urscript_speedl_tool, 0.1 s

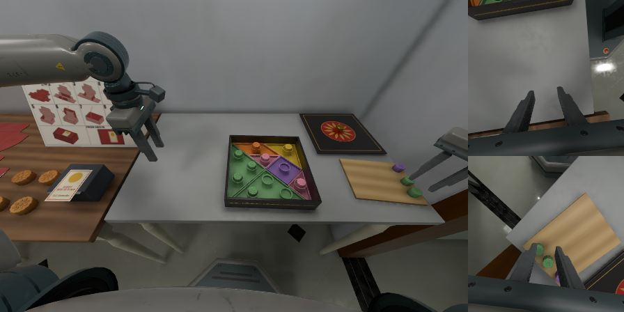R 592 419 260, -2 100 0, -58 -1 82, 39. L -247 358 337, 0 100 0, -4 0 -100, 49. Base. Camera 1289, 0 75 66, 100 0 0

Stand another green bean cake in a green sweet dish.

speedl(in_tool([-0.023, -0.026, 0.060, -0.03, -0.02, -0.06]), a=5) # right
rq_move(176) # right
speedl(in_tool([0.000, 0.000, 0.000, 0.00, 0.00, 0.00]), a=5) # left
rq_move(157) # left
set_base([0.000, 0.000, 0.00])
